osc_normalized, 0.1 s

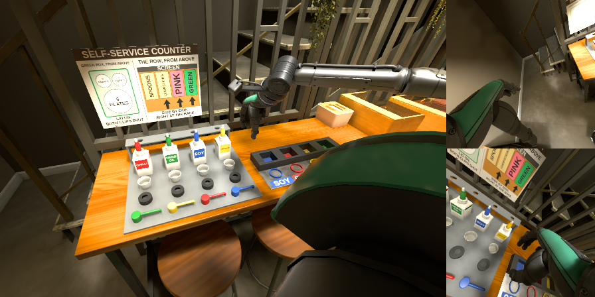R 377 -493 215, 2 0 -100, 86 -50 2, 52, tips 15 13 124, 24 81 126, 6 80 125, -10 40 66, -21 39 60. L 325 375 537, 0 0 -100, -100 0 0, 96, tips 15 12 123, 21 -106 124, 4 -106 125, -13 -107 122, -28 -104 102. Base. Head -45 36. Camera 67 -62 524, 57 -57 -59, -71 -71 1

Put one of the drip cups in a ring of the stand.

[0.062, 0.007, -0.041, -0.003, 0.006, -0.105, -0.10, 0.000, 0.000, 0.000, 0.000, 0.000, 0.000, 0.000, 0.000, 0.000, 0.000, 0.000, 0.000, 0.000, 0.000, 0.000, 0.000, 0.000, 0.000, 0.000, 0.000, 0.000, -1.00, 0.000, 0.000, 0.000, 0.000, 0.000, 0.000, 0.000, 0.000, 0.000, 0.000, 0.000, 0.000, 0.000, 0.000, 0.000, 0.000, 0.000, 0.000, 0.000, 0.000]
